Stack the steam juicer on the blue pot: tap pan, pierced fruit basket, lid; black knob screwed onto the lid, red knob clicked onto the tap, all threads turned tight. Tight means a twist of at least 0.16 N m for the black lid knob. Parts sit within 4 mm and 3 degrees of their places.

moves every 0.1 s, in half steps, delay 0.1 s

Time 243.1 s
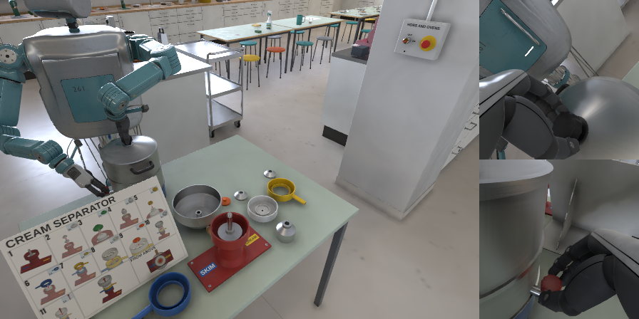C535 R372674447539586531563499423022t517527625i523565626m503563624e271637481 L397631469499600500550500413033t513480624i522431625m504433626e434572509

R500502500t499495499i500507499m500507500 L500496500t500505500i500494500m500493500
Rt499490499i499511499m501514500 L500480500t501509500i499489500m500487500
R500498500t498487499i499514499m501517500 L500462500t501509500i499488500m500486500
R500476500t499488500i499512500m501514501 L497442503t501506500
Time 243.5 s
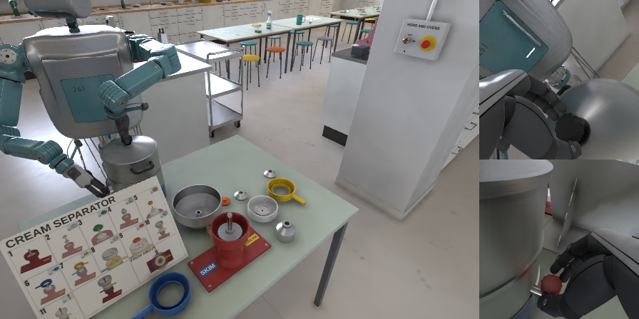C535 R372675447539586532563500423038t516520624i522573625m504572625e271637481 L397628469499600500550500413047t514486624i522423625m504424626e434572509

R498454499 L494428510t501502500
R490440493 L490426524e513458515
R481436485t500499500 L485434535e516456518
R464448467 L484452538
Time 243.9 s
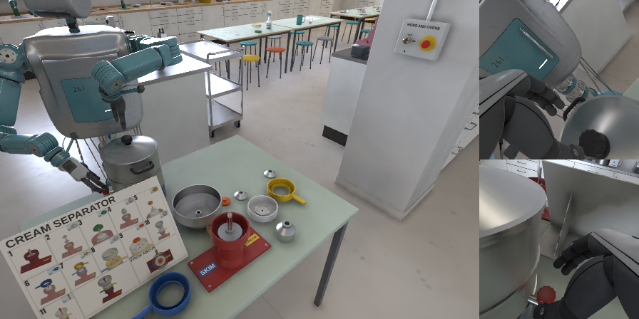C535 R371665446539586531563500423057t516511624i521583626m504583625e270635479 L395614473499600499550500413057t515490624i521417625m504417626e436565511

R450468456 L485470533
R447488453 L491488519
R456500461 L496496507
R475504476
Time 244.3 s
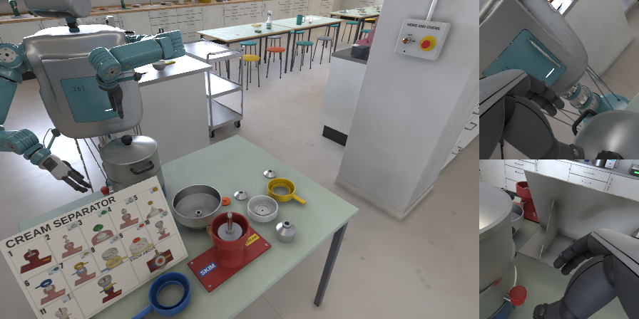C535 R361659438539586532563500423057t515511624i521583626m504583626e263630475 L393608478499600499550500413057t515489624i521417625m504417626e439560514

R492502492
hold
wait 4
L498500501
hold
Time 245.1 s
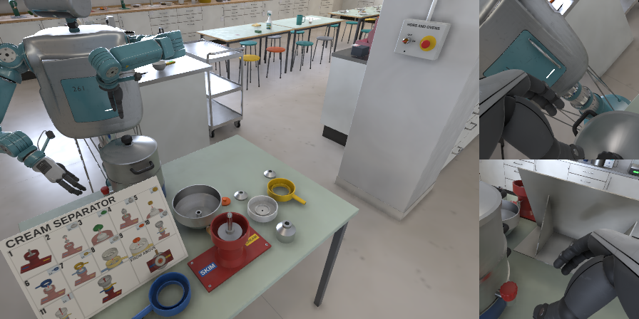C535 R359659436539586532563500423057t515511624i521583626m504583626e261629474 L393608479499600500550500413057t515489624i521417625m504417626e439560514

hold
hold
hold
hold
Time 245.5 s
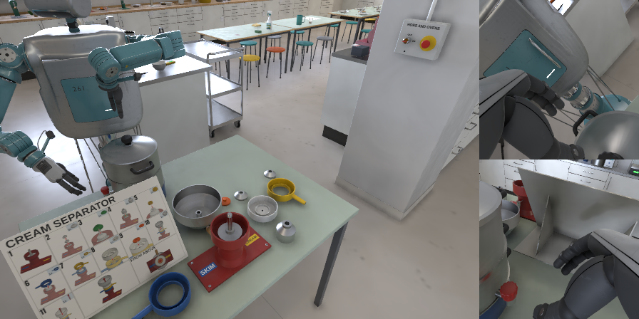C535 R359659436539586532563500423057t515511624i521583626m504583626e261629474 L392608479499600500550500413057t515489624i521417625m504417626e439560514

hold
hold
hold
hold
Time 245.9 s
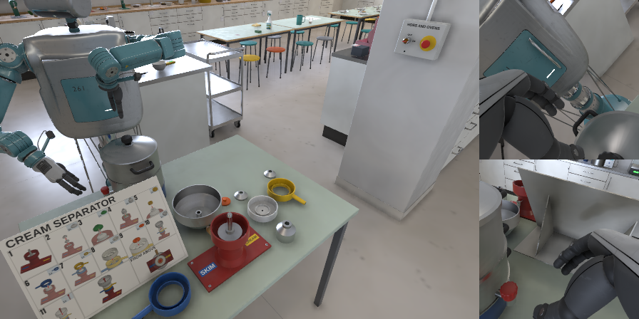C535 R359659436539586532563500423057t515511624i521583626m504583626e261629474 L392608479499600500550500413057t515489624i521417625m504417626e439560514

done
